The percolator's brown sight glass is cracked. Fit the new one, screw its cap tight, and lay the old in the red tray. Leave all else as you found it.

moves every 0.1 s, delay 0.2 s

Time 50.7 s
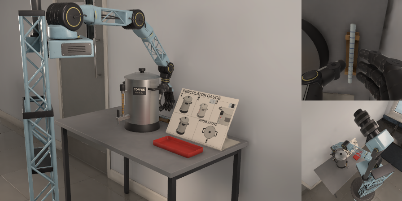C514 R522667865495600496574507566025t500475676i530523678m500523678r470523678e472517805

R499523496
R499527497
R500523499t500502500i500499500m500499500r500499500
R500517499t500503499
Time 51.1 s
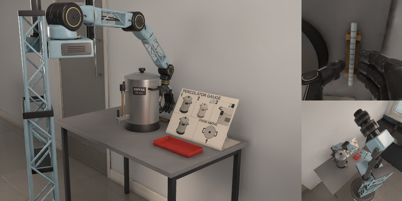C514 R522671865494600495574507566025t500475676i530523678m500523678r470523678e472522805

R500511499t500508497i500496499m500496499r500496499
R500505500t500501500i500498500m500498500r500498500
Rt500504499i500498500m500498500r500498500
Rt500498502i500501501m500501501r500501501
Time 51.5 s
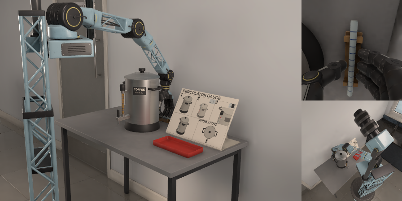C514 R522679864494600495574507566020t500478675i530521678m500521678r470521678e472530804

Rt500499501i500500501m500500501r500500501
Rt500502501i500496500m500496500r500496500
Rt500505500i500495500m500495500r500495500
Ri500495500m500495500r500495500
Rt500501500i500500499m500500499r500500499
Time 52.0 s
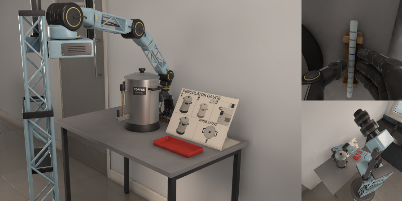C514 R522680864495600496574507566019t500479676i530520678m500520678r470520678e472531804

Rt500507497i500497498m500497498r500497498
Rt500514494i500493497m500493497r500493497
Rt500518492i500491497m500491497r500491497
Ri500491497r500491497
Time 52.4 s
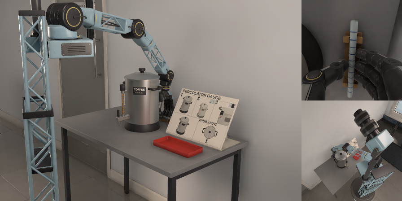C514 R522680864495600496574507566012t500482676i530517678m500517678r470516678e472531804

Rm500491497
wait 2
R500486500
R498472503500499499500
R491466516503495495500
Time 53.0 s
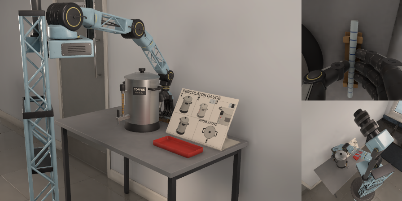C514 R522680864495600496574507566008t500484675i530515677m500515677r470515677e472531804

R479474527505490492500
R467489537505484490500
R457502539504479491500
R448505533502476494500
